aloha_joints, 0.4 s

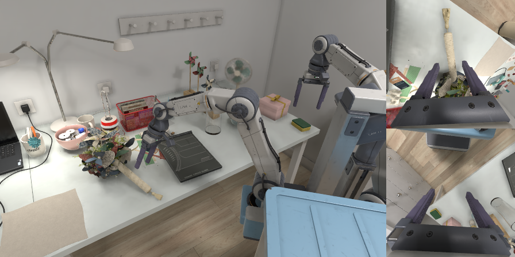R joints -39 15 56 0 109 39, 577 57 320, 0 0 -100, 0 100 0, 80. L joints 81 18 96 -21 50 2, 289 679 122, -22 34 -91, -91 26 32, 58. Torso joints 476. Camera -403 326 786, 82 17 -55, 22 -98 1
[1.420, 0.310, 1.671, -0.360, 0.868, 0.026, 0.72, -0.683, 0.261, 0.975, 0.000, 1.905, 0.682, 1.00, 0.476]

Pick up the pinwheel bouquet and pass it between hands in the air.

[1.416, 0.333, 1.663, -0.385, 0.856, 0.090, 0.72, -0.683, 0.262, 0.975, 0.000, 1.905, 0.682, 1.00, 0.476]
